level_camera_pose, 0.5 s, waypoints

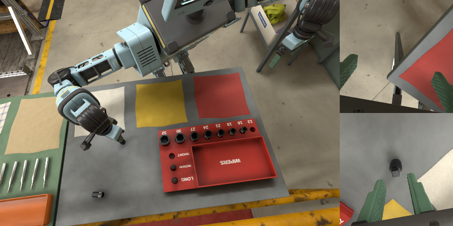R -265 682 205, 1 100 1, -92 1 38, 33. L 437 573 498, 0 100 0, -84 0 -55, 110. Base. Camera 775, -5 91 41, 100 6 0
R434671301501600501408501538033 L609643375500600500416500445110 B500500500

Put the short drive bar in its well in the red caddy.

R434674301501600501408501538028
